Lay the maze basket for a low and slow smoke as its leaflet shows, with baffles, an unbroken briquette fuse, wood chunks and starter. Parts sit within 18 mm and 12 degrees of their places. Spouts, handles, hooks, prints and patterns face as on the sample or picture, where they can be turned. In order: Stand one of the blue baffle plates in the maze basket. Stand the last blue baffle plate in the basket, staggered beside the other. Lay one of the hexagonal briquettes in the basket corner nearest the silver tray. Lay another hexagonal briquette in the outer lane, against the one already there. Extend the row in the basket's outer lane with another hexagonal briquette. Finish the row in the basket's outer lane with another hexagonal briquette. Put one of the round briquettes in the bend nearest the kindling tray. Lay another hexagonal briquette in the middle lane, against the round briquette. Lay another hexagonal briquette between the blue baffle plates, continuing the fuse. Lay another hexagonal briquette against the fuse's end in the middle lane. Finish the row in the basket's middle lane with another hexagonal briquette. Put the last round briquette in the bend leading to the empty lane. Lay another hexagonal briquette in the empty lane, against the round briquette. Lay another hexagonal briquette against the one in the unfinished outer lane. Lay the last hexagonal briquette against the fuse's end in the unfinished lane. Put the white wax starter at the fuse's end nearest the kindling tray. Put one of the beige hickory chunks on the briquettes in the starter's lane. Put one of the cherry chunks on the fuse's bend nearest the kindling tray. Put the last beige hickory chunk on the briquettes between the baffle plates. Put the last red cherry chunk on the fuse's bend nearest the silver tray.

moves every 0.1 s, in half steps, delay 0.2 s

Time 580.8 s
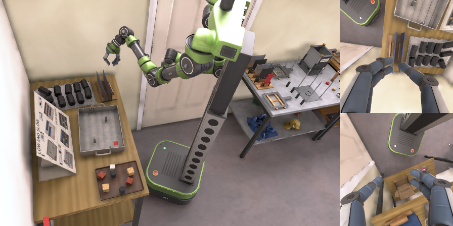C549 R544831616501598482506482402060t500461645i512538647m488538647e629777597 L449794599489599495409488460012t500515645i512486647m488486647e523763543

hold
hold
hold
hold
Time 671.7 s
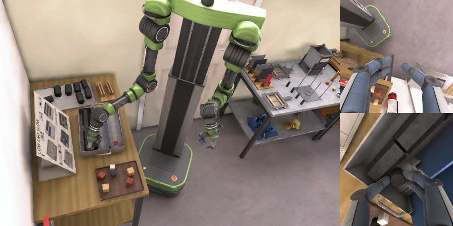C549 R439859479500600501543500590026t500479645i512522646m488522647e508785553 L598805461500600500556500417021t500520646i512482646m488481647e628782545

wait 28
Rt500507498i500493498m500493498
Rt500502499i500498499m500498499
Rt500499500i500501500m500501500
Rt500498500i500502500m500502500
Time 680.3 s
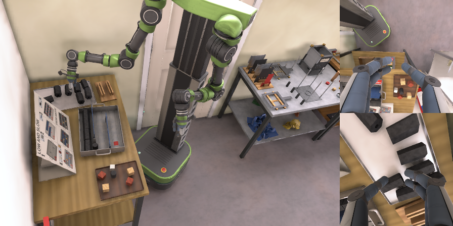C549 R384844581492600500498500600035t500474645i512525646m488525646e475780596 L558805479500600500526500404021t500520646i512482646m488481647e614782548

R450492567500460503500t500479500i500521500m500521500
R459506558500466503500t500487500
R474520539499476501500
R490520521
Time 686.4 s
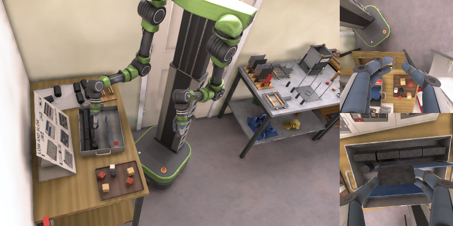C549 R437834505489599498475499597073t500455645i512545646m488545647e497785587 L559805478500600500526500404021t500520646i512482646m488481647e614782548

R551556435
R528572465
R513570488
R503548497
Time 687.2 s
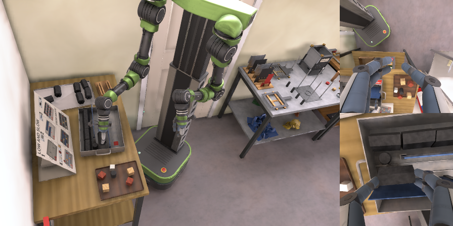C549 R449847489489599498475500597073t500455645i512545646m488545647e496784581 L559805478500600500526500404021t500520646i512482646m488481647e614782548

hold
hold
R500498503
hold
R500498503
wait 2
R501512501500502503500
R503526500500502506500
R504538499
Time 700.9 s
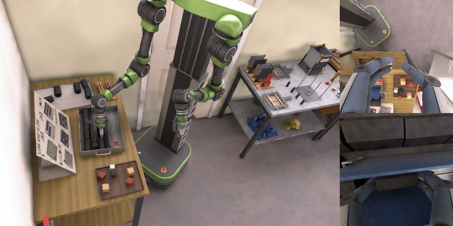C549 R444861510496599511475488596079t500452645i512548646m488548646e496784585 L559805478500600500526500404021t500520646i512482646m488481647e614782548

Rt500497500i500501500m500501500
hold
R500494503490500498500
R500490506482500495500
R500484508466500491500
R498480510456500489500
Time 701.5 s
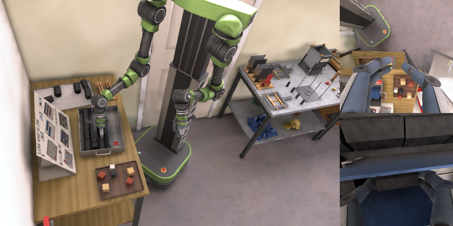C549 R444861510496599510475489596085t500449645i512551646m488550646e496784585 L559805478500600500526500404021t500520646i512482646m488481647e614782548

R500478506454500489500
R501480499461500491500
R505486482472500494500
R509494466
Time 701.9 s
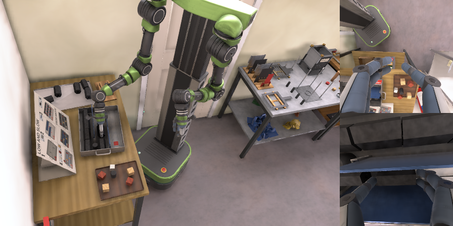C549 R444859510502599490475510596085t500448645i512551646m488550646e500785590 L559805478500600500526500404021t500520646i512482646m488481647e614782548

R511498456
R512498458
R511498471
hold
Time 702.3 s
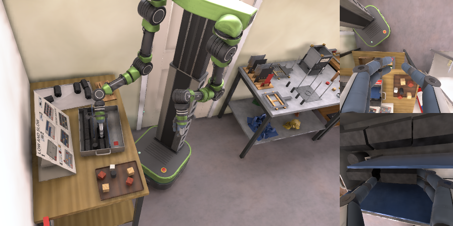C549 R445857506505597478475523594085t500448645i512551646m488550646e500785590 L559805478500600500526500404021t500520646i512482646m488481647e614782548

hold
hold
hold
R498476504t500496500i500504500m500504500
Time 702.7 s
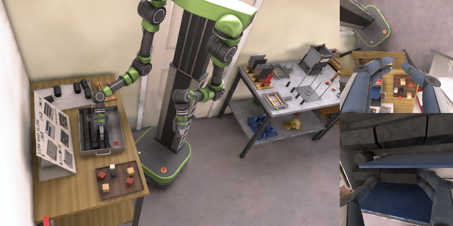C549 R446857502505597478475523594085t500448645i512551646m488550646e499785589 L559805478500600500526500404021t500520646i512482646m488481647e614782548

R496448510501500499500
R494416514
R490398524503500500500
R473412550506500500500
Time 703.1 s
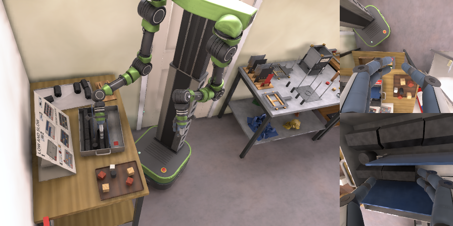C549 R445852502505597478475523594091t500445645i512554647m488553647e499785590 L559805478500600500526500404021t500520646i512482646m488481647e614782548

R454438582508498503500
R436468613511496503500
R423486634514496503500
R417498645517496503500
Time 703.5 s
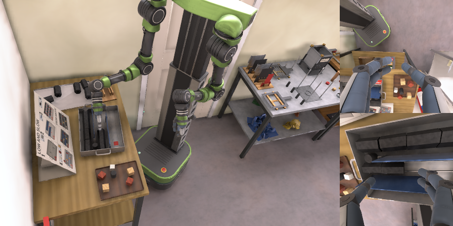C549 R440839511504598481475520595092t500445645i512554647m488554646e501785592 L559805478500600500526500404021t500520646i512482646m488481647e614782548

R416502649517496503500
R414502651515496505500
R414502651515496505500
R416502652515494505500
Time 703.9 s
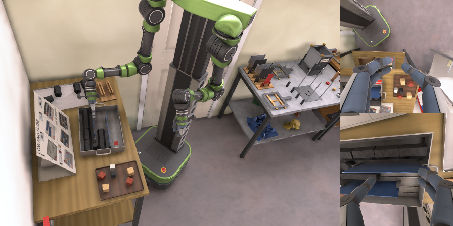C549 R427839534503599489472512595092t500445645i512554647m488554646e500785593 L558805478500600500526500404021t500520646i512482646m488481647e614782548

R414502651517494503500
R417504651518494505500
R414502651517496506500
R414502651517496506500
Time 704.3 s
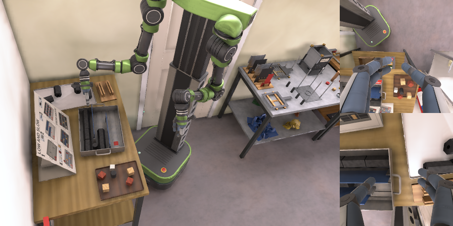C549 R412839559501600497469504595092t500445645i512554647m488554646e493784593 L558805478500600500526500404021t500520646i512482646m488481647e614782548

R414502651517496506500
R419506647515496505500
R425510635515496505500
R444524603511496503500
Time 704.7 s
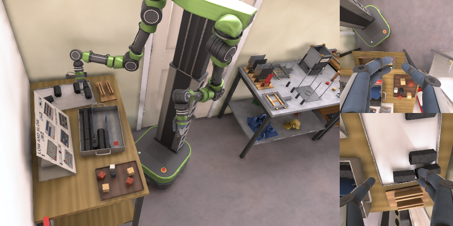C549 R398840583498600505467494594092t500445645i512554647m488554646e482782595 L558805478500600500526500404021t500520646i512482646m488481647e614782548

R464534567508498503500
R484530535
hold
hold
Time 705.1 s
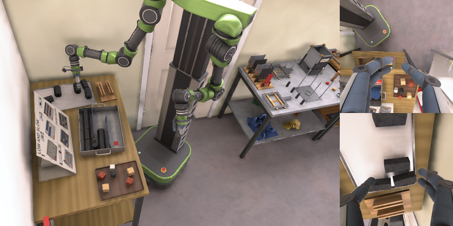C549 R389844599496599511466489593092t500445645i512554647m488554646e471779599 L558804479500600500526500404021t500520646i512482646m488481647e614782548

hold
hold
hold
R499520501
R493542501
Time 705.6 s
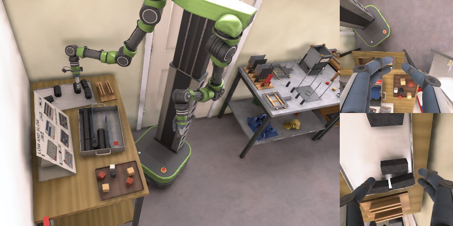C549 R388846600496599512466488593092t500445645i512554647m488554646e470778599 L558805478500600500526500404021t500520646i512482646m488481647e614782548

R491560503
R493564501
R496560501
R500554500
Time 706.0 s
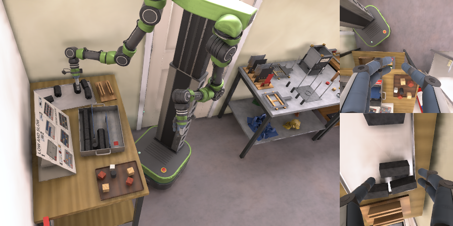C549 R387851600496599512466488593092t500445645i512554647m488554646e468777600 L558805479500600500526500404021t500520646i512482646m488481647e614782548

R501534501
R503518500
hold
hold
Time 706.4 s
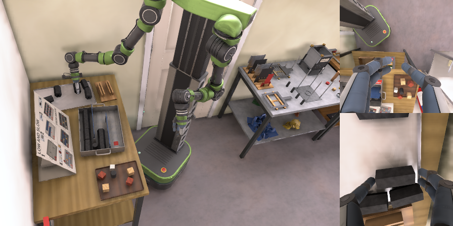C549 R386861600496599512466488593092t500445645i512554647m488554646e464776600 L558805479500600500526500404021t500520646i512482646m488481647e614782548

hold
R503498500500498500500t500505500i500496500m500496500
Rt500506500i500495500m500495500
Rt500506500i500495500m500495500
Rt500506500i500495500m500495500
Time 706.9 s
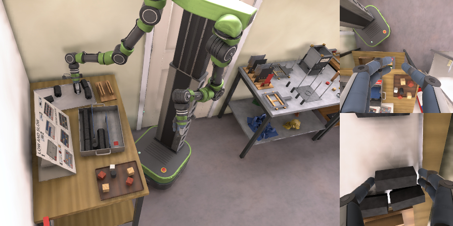C549 R386861600496599512466488593091t500445645i512554646m488554646e464776600 L558805479500600500526500404021t500520646i512482646m488481647e614782548

Rt500506500i500495500m500495500
Rt500506500i500495500m500495500
Rt500500501i500495500m500495500
Rt500505500i500496500m500496500
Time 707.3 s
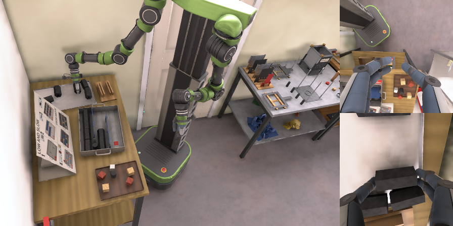C549 R386861600496599512465488593078t500452645i512548646m488548646e464776600 L558805479500600500526500404021t500520646i512482646m488481647e614782548

Rt500514499i500491500m500491500
Rt500522497i500486499m500486499
R503492500t500522497i500484499m500484499
R503470500t500522497i500482499m500482499
R504442499
R516414482500502500500
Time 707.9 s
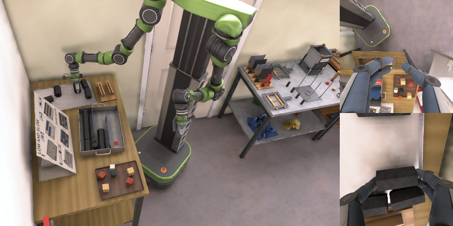C549 R386861600496599512465488593074t500455645i512546646m488546646e464776600 L558805479500600500526500404021t500520646i512482646m488481647e614782548

R532396461
R554396429500504500500
R573406406500504500500
R588426386500504500500
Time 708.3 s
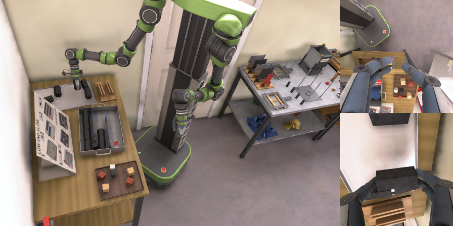C549 R389848597496599512466488593074t500455645i512546646m488546646e469778599 L558804479500600500526500404021t500520646i512482646m488481647e614782548

R595446376500506500500
R598466371
R601480368500506500500
R601488368499506499500
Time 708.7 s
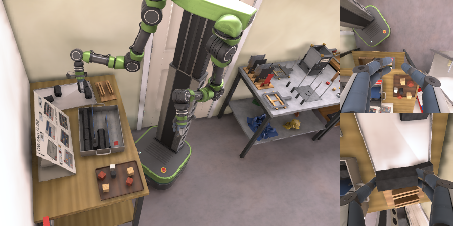C549 R402837578496599512469487594074t500455645i512546646m488546646e483783594 L558805478500600500526500404021t500520646i512482646m488481647e614782548

R601494368499506499500
R599496367497506500500
R599498367497506500500
R598502371497506500500
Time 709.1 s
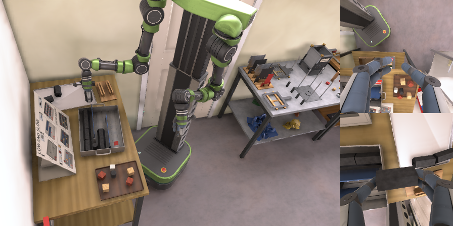C549 R418835556496599513472487595074t500455645i512546646m488546647e496785593 L558805478500600500526500404021t500520646i512482646m488481647e614782548

R592508379
R572532404499504501500
R551558435
R528572465
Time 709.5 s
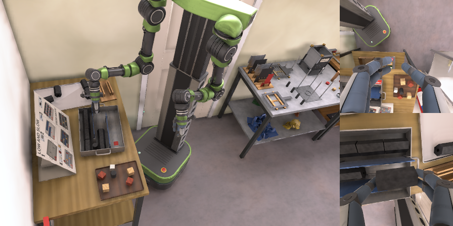C549 R434836536497599513474487596074t500455645i512546646m488546647e502785593 L559805478500600500526500404021t500520646i512482646m488481647e614782548

R513570485
R504548496
hold
hold
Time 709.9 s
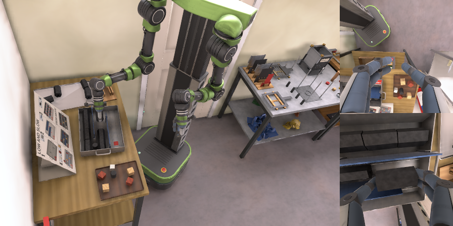C549 R439847529496599513475487596074t500455645i512546647m488546647e503785594 L559805478500600500526500404021t500520646i512482646m488481647e614782548

hold
hold
R500514503
R500530503501500499500
R500544503
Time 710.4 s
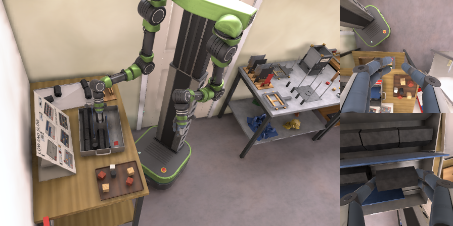C549 R439849529496599512475487596074t500455645i512546646m488546647e503785594 L559805478500600500526500404021t500520646i512482646m488481647e614782548

R500550500
R501552501
R501546501
R503530503
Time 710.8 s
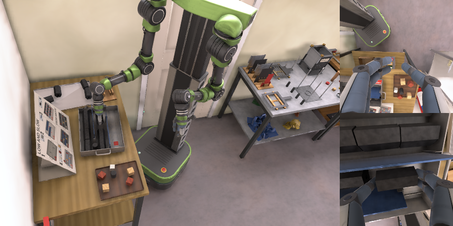C549 R438855529497599513475487596074t500455645i512546646m488546647e502785593 L558805478500600500526500404021t500520646i512482646m488481647e614782548

hold
R501504501
hold
hold
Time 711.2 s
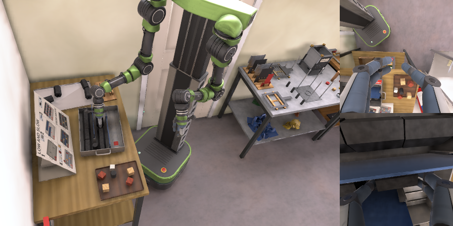C549 R438861529497599513475487596074t500455645i512546646m488546647e501785592 L558805478500600500526500404021t500520646i512482646m488481647e614782548

Rt500517498i500487499m500487499
Rt500506500i500495500m500495500
Rt500499500i500501500m500501500
Rt500498500i500502500m500502500
Rt500497500i500503500m500503500
Rt500496500i500504500m500504500
hold
Rt500496500i500501500m500501500
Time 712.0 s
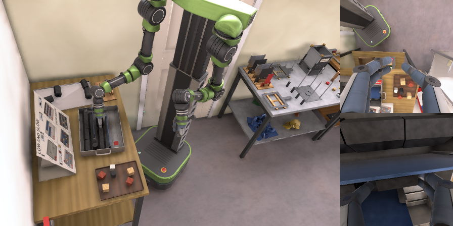C549 R438861529497599513475487596079t500453645i512549647m488549647e501785592 L558805478500600500526500404021t500520646i512482646m488481647e614782548

R501498501497500500500t500498500
R501496504490500498500
R501492504479500495500
R501486510466500491500
R501480510455500488500
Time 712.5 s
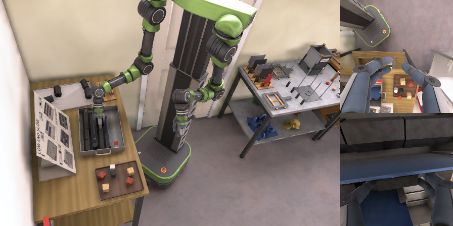C549 R438861529497599511475488596085t500449645i512551647m488551647e502785592 L558805478500600500526500404021t500520646i512482646m488481647e614782548

R501478507454500489500
R501480499459500492500
R506488483472500494500
R509494466
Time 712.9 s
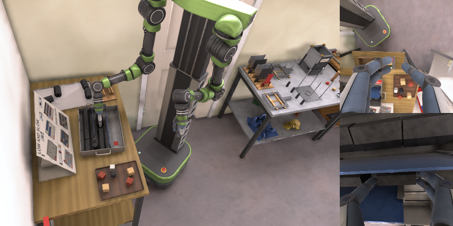C549 R438859530503599490475511596085t500449645i512551647m488551647e505785595 L559805478500600500526500404021t500520646i512482646m488481647e614782548

R511496456
R511498456
R509498469
Ri500499500
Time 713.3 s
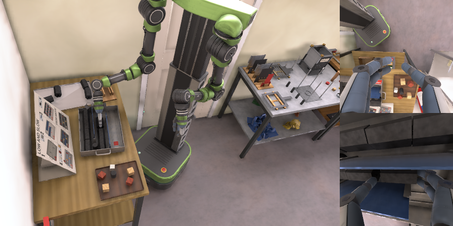C549 R439857525506597478475523594085t500449645i512551647m488551647e505785595 L559805479500600500526500404021t500520646i512482646m488481647e614782548

Rm500499500
hold
hold
R501476507
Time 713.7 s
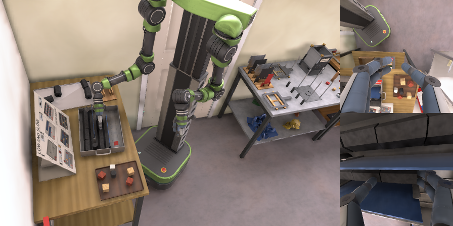C549 R440857521506597478475523594085t500449645i512551646m488551647e504785594 L558805478500600500526500404021t500520646i512482646m488481647e614782548

R500450511501502501500
R497416514
R494400520503506503500
R481410543510520507500
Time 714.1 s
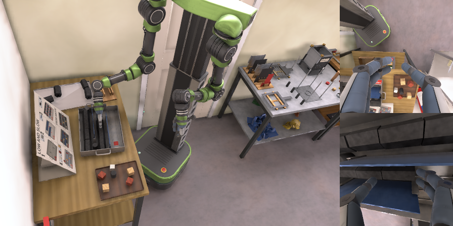C549 R440853522506597478476523594085t500449645i512550646m488550647e505785595 L558805478500600500526500404021t500520646i512482646m488481647e614782548

R468436574517534512500
R452466606524550513500
R439484627529560516500
R432494640532568516500
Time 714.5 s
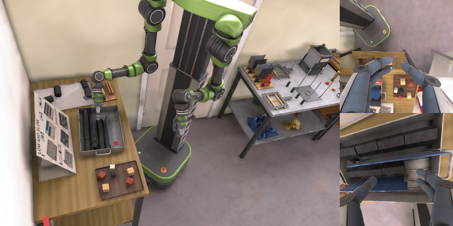C549 R436839530499599484486516598085t500449645i512550646m488550647e509785598 L559805478500600500526500404021t500520646i512482646m488481647e614782548

R429498645536572515500
R426500648538574511500
R426502648539574507500
R423502648540576504500
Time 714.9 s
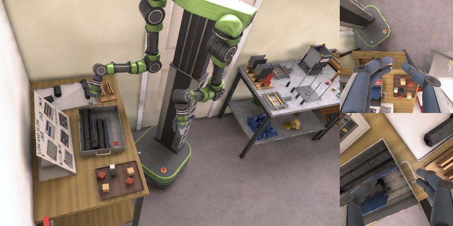C549 R425838553489599504523499597085t500449645i512550646m488550647e515784599 L559805478500600500526500404021t500520646i512482646m488481647e614782548

R423502648540576501500
R420500648541576497500
R421502647540576492500
R423504642537576490500
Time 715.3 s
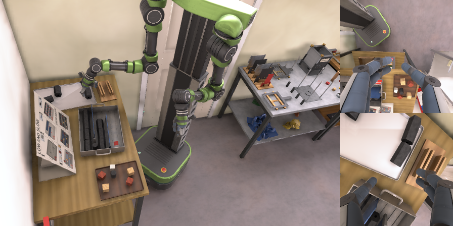C549 R413839577495596528561481577085t500449645i512550646m488550647e511785597 L559805478500600500526500404021t500520646i512482646m488481647e614782548

R429510631534570490500
R447524601526552492500
R467534564517534495500
R485530534
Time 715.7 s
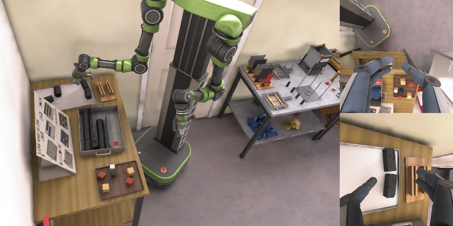C549 R401840600516588545584464541085t500449645i512550646m488550647e495785594 L558805478500600500526500404021t500520646i512482646m488481647e614782548

hold
hold
hold
hold
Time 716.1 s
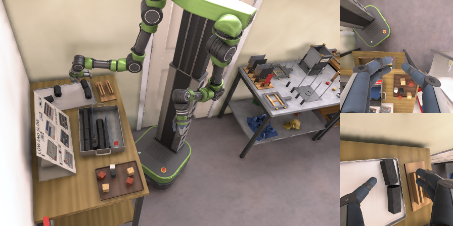C549 R398844606522585547587461530085t500449645i512550646m488550647e487783593 L558805479500600500526500404021t500520646i512482646m488481647e614782548

hold
R496526501t500510500i500491500m500491500
R491552503t500513500i500488500m500488500
R494570508t500513500i500488500m500488500
R498572513500498500500t500503500i500498500m500498500
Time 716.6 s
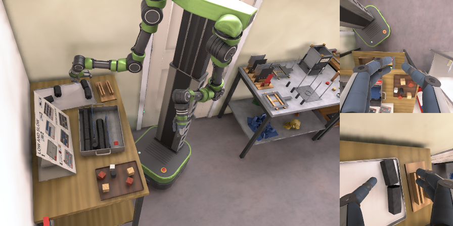C549 R398845606522585547587461530082t500450645i512549647m488549647e486783593 L558805478500600500526500404021t500520646i512482646m488481647e614782548

R504568518t500509499i500493499m500493499
R509558521t500501500i500499500m500499500
R510540516t500509499i500493499m500493499
Rt500499501i500498501m500498501
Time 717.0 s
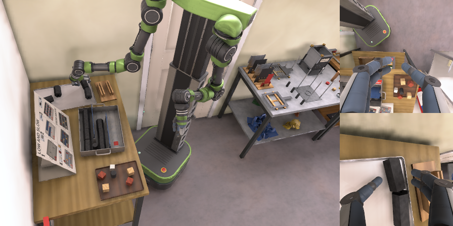C549 R397857607522585548587460530061t500461645i512539646m488539646e483783593 L558805478500600500526500404021t500520646i512482646m488481647e614782548

Rt500506500i500495500m500495500
Rt500497501i500501501m500501501
Rt500496501i500501500m500501500
Rt500494501
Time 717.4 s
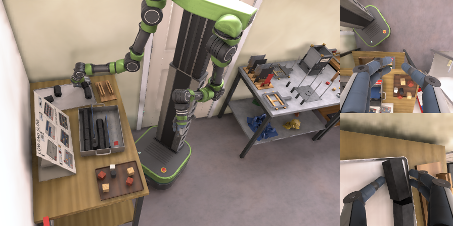C549 R397862609522585548587461531051t500467645i512535646m488535646e483783594 L558805479500600500526500404021t500520646i512482646m488481647e614782548

Rt500504501i500495500m500495500
Ri500495500m500495500
Rt500505500i500495500m500495500
Rt500506500i500495500m500495500
Rt500501500i500495500m500495500
